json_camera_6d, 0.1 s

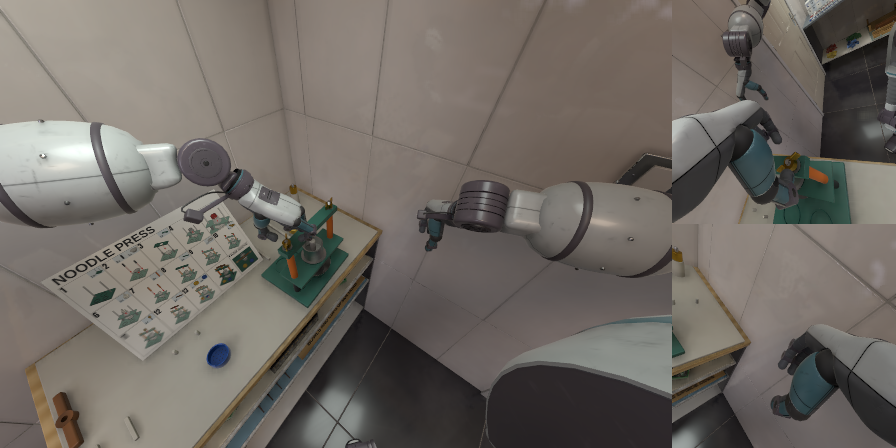R 273 38 670, 0 70 72, 17 -71 69, 48, tips 21 23 153, 34 92 154, 10 92 155. L -118 37 571, 4 60 80, -100 -1 5, 31, tips 23 -22 137, 24 -92 138, 9 -54 90. Base. Head -15 46. Camera 1540, 0 -70 -72
{"right": {"position": [0.273, 0.038, 0.670], "rotation": [-0.985, -0.124, 0.122, 0.174, -0.707, 0.686], "gripper": 0.048, "thumb": [0.021, 0.023, 0.153], "index": [0.034, 0.092, 0.154], "middle": [0.010, 0.092, 0.155]}, "left": {"position": [-0.118, 0.037, 0.571], "rotation": [-0.043, 0.802, -0.595, -0.998, -0.013, 0.055], "gripper": 0.031, "thumb": [0.023, -0.022, 0.137], "index": [0.024, -0.092, 0.138], "middle": [0.009, -0.054, 0.090]}, "base": [0.000, 0.000, 0.000], "head": [-0.261, 0.798]}

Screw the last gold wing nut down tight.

{"right": {"position": [0.273, 0.038, 0.670], "rotation": [-0.985, -0.124, 0.122, 0.174, -0.707, 0.686], "gripper": 0.049, "thumb": [0.021, 0.023, 0.153], "index": [0.034, 0.092, 0.154], "middle": [0.010, 0.092, 0.155]}, "left": {"position": [-0.112, 0.037, 0.564], "rotation": [-0.047, 0.754, -0.655, -0.999, -0.040, 0.026], "gripper": 0.043, "thumb": [0.021, -0.013, 0.151], "index": [0.022, -0.102, 0.151], "middle": [0.009, -0.054, 0.092]}, "base": [0.000, 0.000, 0.000], "head": [-0.260, 0.798]}
